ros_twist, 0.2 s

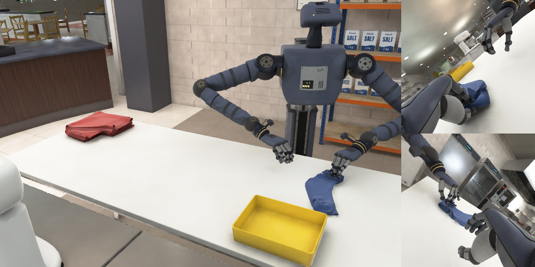R 410 -146 57, 31 35 -88, 59 65 47, 38, tips 15 20 124, 21 73 126, 4 73 125, -13 74 122, -28 76 109. L 461 51 24, 32 -41 -85, -54 67 -52, 2, tips 15 -32 125, 21 -49 125, 4 -48 126, -13 -47 122, -28 -90 109. Base. Camera 1762 -345 783, -91 -12 -41, -11 99 -4

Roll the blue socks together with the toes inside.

right_twist: {linear: {x: 0.000, y: 0.000, z: 0.000}, angular: {x: 0.00, y: 0.00, z: 0.00}}
right_gripper: {position: 0.038}
right_thumb: {thumb_x: 0.000, thumb_y: 0.000, thumb_z: 0.000}
right_index: {index_x: 0.000, index_y: 0.000, index_z: 0.000}
right_middle: {middle_x: 0.000, middle_y: 0.000, middle_z: 0.000}
right_ring: {ring_x: 0.000, ring_y: 0.000, ring_z: 0.000}
right_little: {little_x: 0.000, little_y: 0.000, little_z: 0.000}
left_twist: {linear: {x: 0.000, y: 0.000, z: 0.000}, angular: {x: 0.00, y: 0.00, z: 0.00}}
left_gripper: {position: 0.000}
left_thumb: {thumb_x: 0.000, thumb_y: -0.015, thumb_z: -0.007}
left_index: {index_x: -0.001, index_y: 0.007, index_z: -0.006}
left_middle: {middle_x: 0.000, middle_y: 0.000, middle_z: 0.000}
left_ring: {ring_x: 0.000, ring_y: 0.000, ring_z: 0.000}
left_little: {little_x: 0.000, little_y: 0.000, little_z: 0.000}
cmd_vel: {linear: {x: 0.000, y: 0.000}, angular: {z: 0.00}}
